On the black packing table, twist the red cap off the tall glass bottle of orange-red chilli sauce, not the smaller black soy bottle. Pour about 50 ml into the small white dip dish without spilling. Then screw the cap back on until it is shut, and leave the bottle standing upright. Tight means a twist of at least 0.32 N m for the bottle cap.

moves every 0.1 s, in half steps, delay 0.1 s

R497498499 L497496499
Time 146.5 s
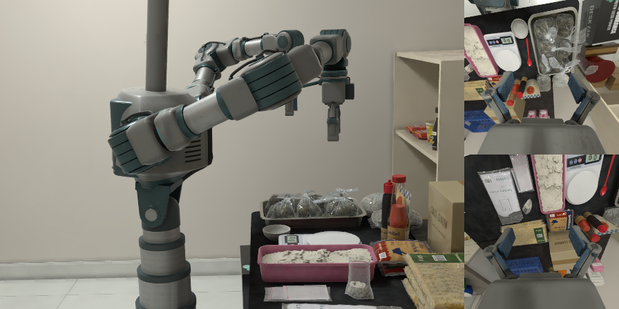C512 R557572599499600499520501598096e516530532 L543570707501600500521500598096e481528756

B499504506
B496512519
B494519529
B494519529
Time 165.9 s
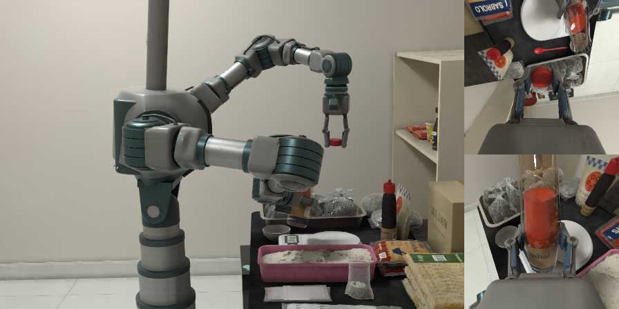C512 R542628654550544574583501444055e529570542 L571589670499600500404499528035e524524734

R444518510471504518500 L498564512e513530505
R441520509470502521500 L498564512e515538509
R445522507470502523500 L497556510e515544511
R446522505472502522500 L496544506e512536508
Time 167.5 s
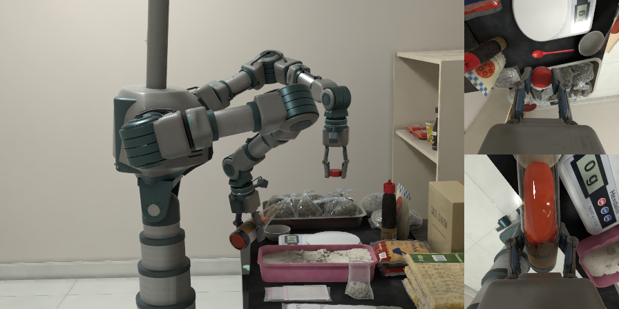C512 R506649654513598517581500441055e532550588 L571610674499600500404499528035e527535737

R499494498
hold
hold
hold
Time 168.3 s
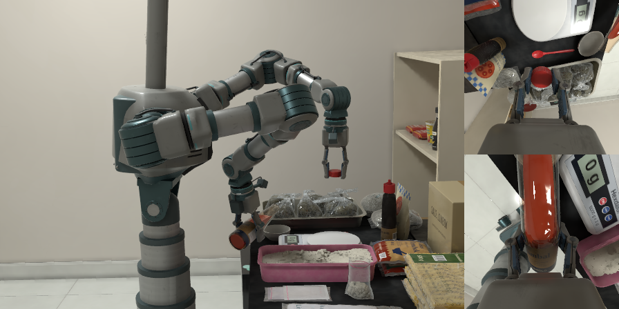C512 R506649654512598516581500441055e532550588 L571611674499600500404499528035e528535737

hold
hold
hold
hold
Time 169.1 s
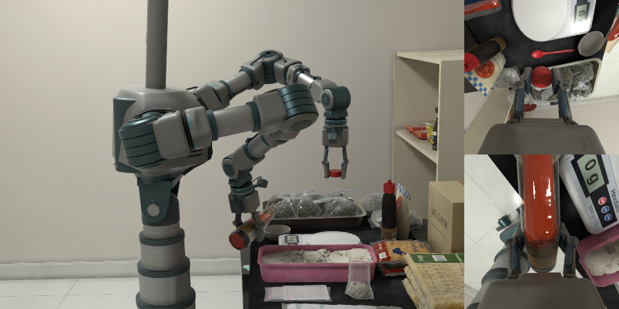C512 R506649654512598516581500441055e532550588 L571611674499600500404499528035e528535737

hold
hold
hold
hold
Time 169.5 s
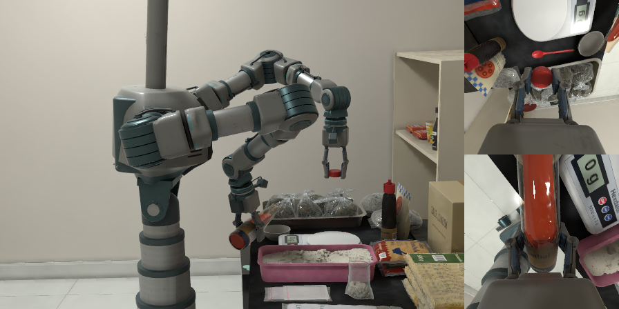C512 R506649654512598516581500441055e532550588 L571611674499600500404499528035e528535737

hold
hold
hold
hold
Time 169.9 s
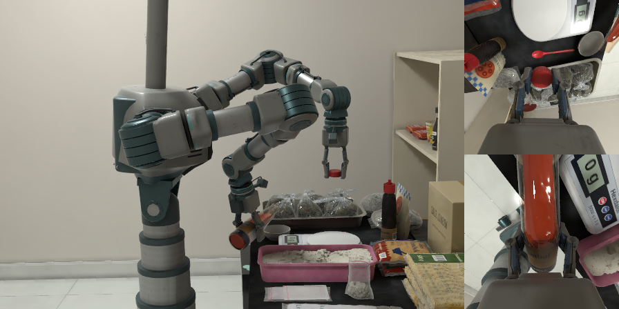C512 R506649654512598516581500441055e532550588 L571611674499600500404499528035e528535737

hold
hold
hold
hold
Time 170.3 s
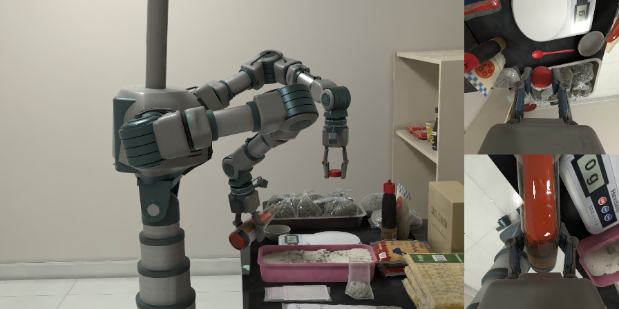C512 R506649654512598516581500441055e532550588 L571611674499600500404499528035e528535737

hold
hold
hold
hold
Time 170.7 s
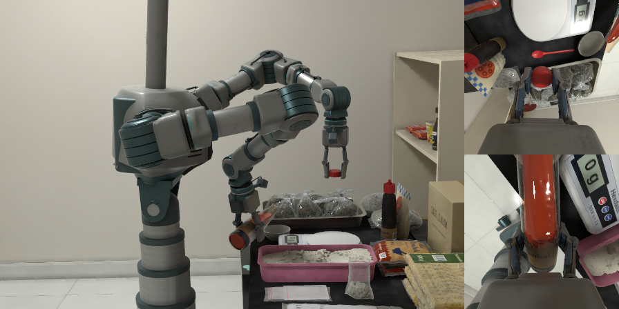C512 R506649654512598516581500441055e532550588 L571611674499600500404499528035e528535737

hold
hold
R497494499495500504500e501506497 Le501502497
R497494497487500510500e502514499
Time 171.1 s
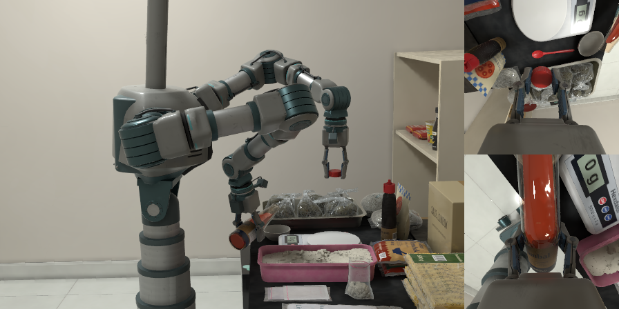C512 R506649654512598516581500441055e532550588 L571611674499600500404499528035e528535737

R498494496480500515500e503520501 Le502506499
R497490497479500517500
R495482498477500518500
R498468501478500515500
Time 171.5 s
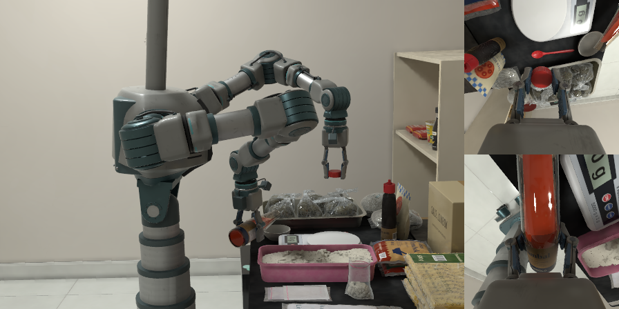C512 R505649654502600503581500441055e532554589 L571611674499600500404499528035e527536737

R496470502481500512500
R498474501487500510500
R499484498
hold
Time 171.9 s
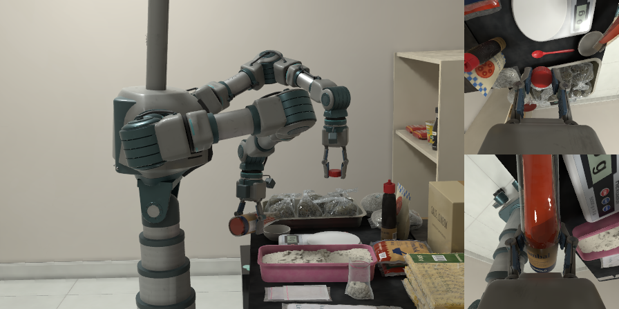C512 R506644654491599488581500441055e531553593 L571610674499600500404499528035e527535737

hold
hold
hold
R497494499500500500500
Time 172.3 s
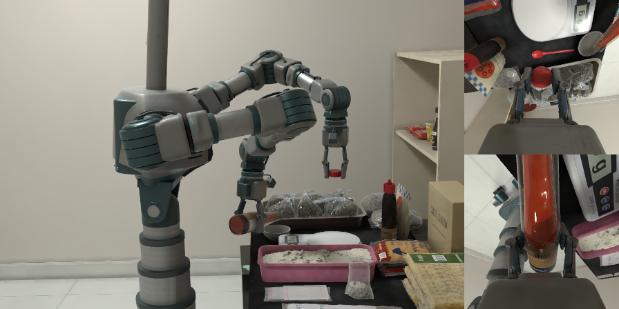C512 R506643654491599487581500441055e531553592 L571610674499600500404499528035e527535737

hold
hold
hold
hold
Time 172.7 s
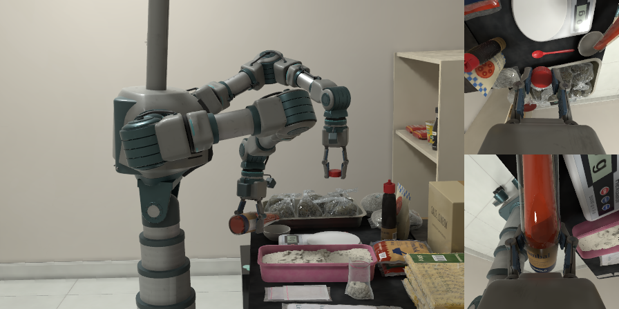C512 R506643654491599487581500441055e531553593 L571611674499600500404499528035e527535737

hold
hold
hold
hold
